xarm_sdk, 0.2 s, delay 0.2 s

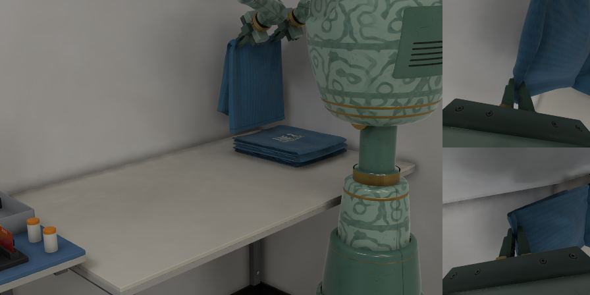R 748 -102 403, 82 19 -54, -51 -18 -84, 7. L 689 74 402, 82 19 -54, -51 -18 -84, 9. Base. Camera -1266 1029 614, 88 -39 -27, -41 -91 -2
right.set_servo_cartesian([748.1, -102.2, 402.5, -122.6, -2.9, -75.1])
right.set_gripper_position(56)
left.set_servo_cartesian([689.0, 74.1, 401.6, -122.5, -2.7, -74.9])
left.set_gripper_position(70)
base.move(0.0, 0.0, 0.0)

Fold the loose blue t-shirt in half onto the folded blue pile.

right.set_servo_cartesian([766.0, -99.8, 398.3, -121.1, -2.6, -75.1])
right.set_gripper_position(33)
left.set_servo_cartesian([706.3, 76.6, 397.5, -121.2, -2.7, -74.9])
left.set_gripper_position(43)
